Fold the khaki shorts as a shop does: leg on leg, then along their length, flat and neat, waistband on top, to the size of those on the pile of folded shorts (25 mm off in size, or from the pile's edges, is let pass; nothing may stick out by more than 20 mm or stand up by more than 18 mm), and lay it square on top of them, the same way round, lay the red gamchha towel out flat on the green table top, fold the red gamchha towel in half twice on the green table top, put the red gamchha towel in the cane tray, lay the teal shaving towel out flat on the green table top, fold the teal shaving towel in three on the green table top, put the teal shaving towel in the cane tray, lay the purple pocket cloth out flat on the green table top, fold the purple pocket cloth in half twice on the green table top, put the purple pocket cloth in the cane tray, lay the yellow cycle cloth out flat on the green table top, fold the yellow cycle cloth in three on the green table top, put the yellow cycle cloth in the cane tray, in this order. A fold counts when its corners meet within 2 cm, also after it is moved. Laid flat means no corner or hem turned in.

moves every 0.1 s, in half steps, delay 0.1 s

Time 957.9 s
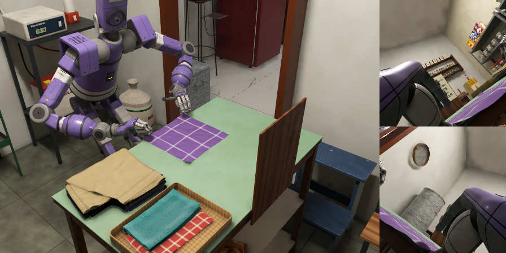C533 R446733600586549487550413500035t521507625i521557626m504557625r487557622e322715617 L485732645523550417493586550032t522492624i521447626m504444625r488443622e488698763

R504508494502500504500i500494500m500495500r500495500 L510510497502500502500i500506499m500505500r500505500
R502508496502500504500i500494500m500495500r500495500 L508510498504500502500i500504499m500505500r500505500
R500506496502500504500i500494499m500495500r500495500 L506508500504500502500m500505500r500505500
R500506498502500504500i500494499m500495500r500494500 L504508502504500504500t494489500m500501499r500506500
R500506498502500504500t497511500m500499499 L502508502t495477498i499507497m500503498
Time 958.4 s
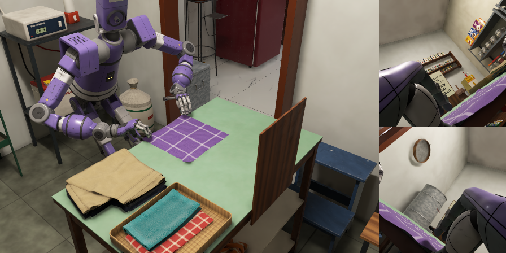C533 R446734599584553488553415497028t518506625i521549625m504549626r487550622e321715616 L486734646522553418490585552027t520494624i521453624m504451625r487450622e488697764

Rt498523498i499492497m500496498 Lt497464494i498514493m500507496
Rt499536493i498485493m500492496 L502502500500500500500t499456489i497518490m501510495
Rt501544488i498482491m501488495 Lt499459488i498513493m501510496
R504498498500500498500t500541488i498487493 Lt497468490i499505497
Ri499494496m501496498 Lt498466488i499507496
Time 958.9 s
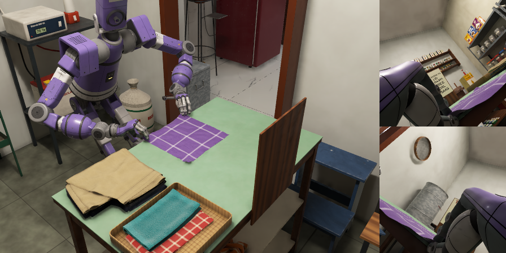C533 R444735600583554489554416496000t521524623i519535619m505538620r487547622e321714616 L485735647521554419489584553000t522478624i519465619m505462620r487453622e488697764

Rt498533489i499493496 Lt498464487
Rt499534488 Lt499465487
Rt498529490i500497497m499504501r500503500 Lt498469490i500502498m499495502r500497500
R508496496498500496500t496515497i501513504m499516505r500511501 L506500494498500496500t496482496i501486504m499488503r499489501
R508494498496500494500t494502500i501526505m498527506r500522502 L504500494496500494500t494496500i501473505m499470506r499477502
R506494500496500492500t494498501i502532506m499523504r500515500 L502496494494500494500t493501501i501467506m499476504r500484500
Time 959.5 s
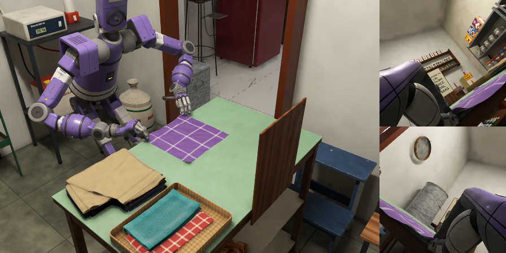C533 R444735600583554489554416496004t521526624i520543622m504546623r487553622e320714617 L485735647521554419490584554003t523475624i520458622m504456622r487447622e488697764

R506496502496500492500t493499500i501521502m501513500r501508499 L500496494494500494500t491500501i501479503m500484502r501491499
R504502504496500494500t492502499m501509500r500505498 L498502494496500494500t490498500i500490500m500492500r501495498
R502502504496500494500t492504499 L498504496496498494500t490495499
R500502504496500494500t493505499r500504500 L500504498496498494500t490494498
R500502502496500496500t493506499 L500502498496500494500t491493498r500499500
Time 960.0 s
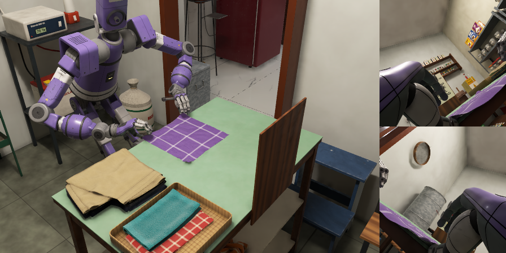C533 R444734601586549487550413499034t517520625i521569625m504569625r487569621e320715618 L484734647524550417493587550035t518480625i521431625m504432625r488430621e487699764

R502502502496500496500t494507498 Lt491492498
R502500500t495507498 Lt491491498
Rt495508498 L504502498t492490498
Lt492490498
Rt496509499 Lt492489498
